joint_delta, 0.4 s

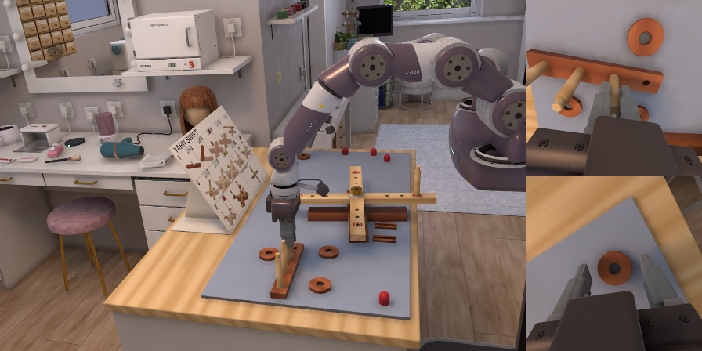R joints 24 74 14 41 2 30 -5, 639 -441 50, 35 -14 -93, -35 -94 1, 66. L joints 11 50 23 68 0 38 -11, 533 278 84, 0 0 -100, 0 -100 0, 14. Torso joints 782. Base. Camera 269 1273 703, 28 -88 -40, -96 -27 -8

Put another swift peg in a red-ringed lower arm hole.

R500499501501501499499500 L492416508562500513508486 B500500500
